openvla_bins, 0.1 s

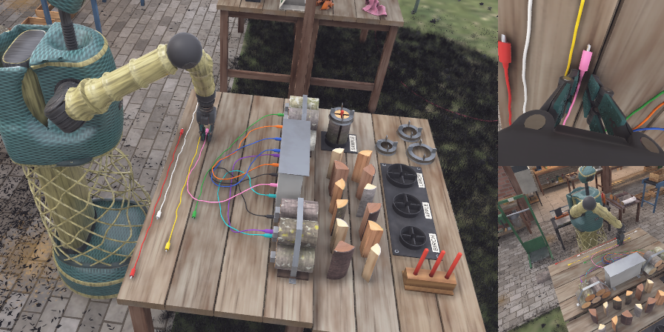R -194 -142 2185, -5 73 68, 99 11 -5, 20. Base. Camera 1405, 5 -73 -68

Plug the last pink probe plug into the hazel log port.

128 128 129 128 128 128 46 128 128 128
